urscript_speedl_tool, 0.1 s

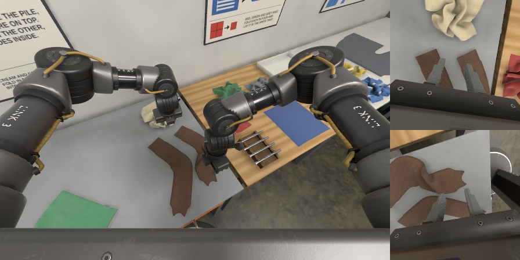R 69 618 265, -1 100 1, 45 1 -89, 39. L -123 597 478, -12 94 31, 94 0 35, 41. Base. Head 0 54. Camera 1561, 0 81 58, 100 0 0

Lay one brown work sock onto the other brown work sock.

speedl(in_tool([-0.019, 0.022, 0.132, 0.16, 0.02, 0.00]), a=5) # right
rq_move(164) # right
speedl(in_tool([-0.026, 0.116, 0.176, 0.02, -0.03, -0.06]), a=5) # left
rq_move(166) # left
set_base([0.000, 0.000, 0.00])
set_head([0.00, 0.00])
